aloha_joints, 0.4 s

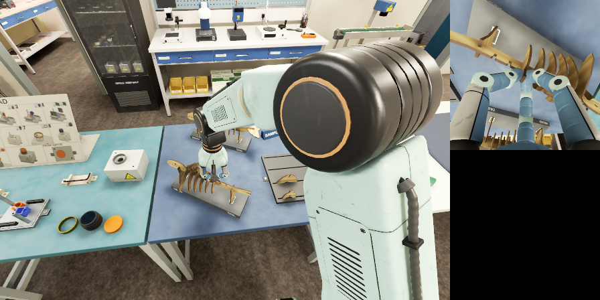R joints -21 23 101 -2 49 -34, 445 181 111, -1 2 -100, 55 83 1, 0, tips 0 -11 145, 4 3 145, -1 3 144. Torso joints 276. Base. Camera 51 198 662, 68 -10 -73, -14 -99 0
[-0.373, 0.398, 1.767, -0.042, 0.853, -0.585, 0.00, 0.000, -0.011, 0.145, 0.004, 0.003, 0.145, -0.001, 0.003, 0.144, 0.276, 0.000, 0.000, 0.000]

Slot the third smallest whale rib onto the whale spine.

[-0.371, 0.389, 1.765, -0.041, 0.862, -0.590, 0.11, 0.000, -0.024, 0.145, 0.015, 0.010, 0.146, -0.014, 0.010, 0.145, 0.276, 0.000, 0.000, 0.000]
